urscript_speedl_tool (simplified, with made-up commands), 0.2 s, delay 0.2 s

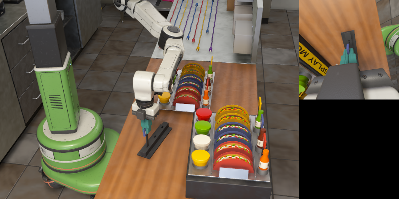R -53 977 1202, 0 100 0, -88 0 47, 4. Base. Camera 1917, -2 57 82, 100 4 0

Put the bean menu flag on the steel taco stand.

speedl(in_tool([-0.178, 0.024, -0.081, -0.01, -0.01, -0.10]), a=5)
rq_move(254)
set_base([0.000, 0.000, 0.00])
